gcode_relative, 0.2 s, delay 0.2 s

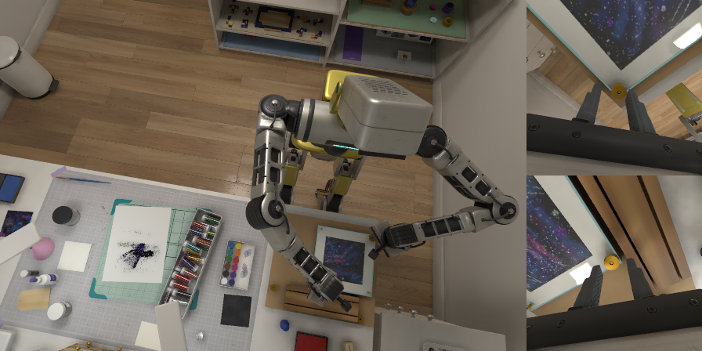R 500 23 66, 1 1 -100, 95 -30 1, 36. L 314 217 68, -1 0 -100, -80 -59 0, 36. Base. Camera 485 -182 1145, -30 -4 -95, -19 98 1

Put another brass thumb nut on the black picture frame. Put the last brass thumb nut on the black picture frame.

T1 G91 G1 X4.9 Y-17.5 Z-1.0 A-0.4 B-0.1 C14.7 S35.6
T2 G91 G1 X33.4 Y-1.5 Z-0.4 A0.5 B0.0 C17.8 S35.6
